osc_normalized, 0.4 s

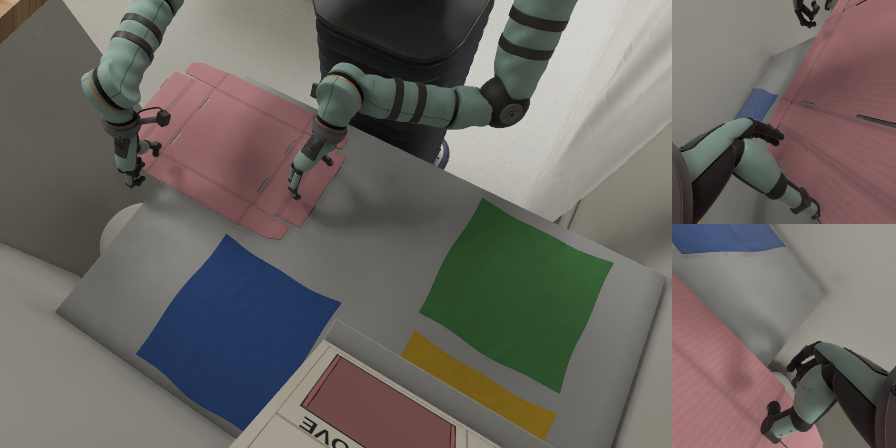R 554 -295 820, -28 0 -96, 96 1 -28, 29, tips 13 10 91, 13 68 91, 5 37 62. L 411 16 832, 2 9 -100, -97 26 1, 81, tips 13 9 104, 18 -88 104, 4 -88 106. Base. Camera 718 282 1598, -30 -21 -93, -51 86 -3

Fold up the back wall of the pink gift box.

[-0.012, 0.000, -0.042, -0.002, 0.021, 0.001, 0.27, 0.000, 0.000, 0.000, 0.000, 0.000, 0.000, 0.000, 0.000, 0.000, 0.001, -0.265, 0.008, -0.045, 0.020, -0.371, -1.00, 0.000, 0.000, 0.000, 0.000, 0.008, 0.001, 0.000, 0.000, 0.000, 0.000, 0.000, 0.000]
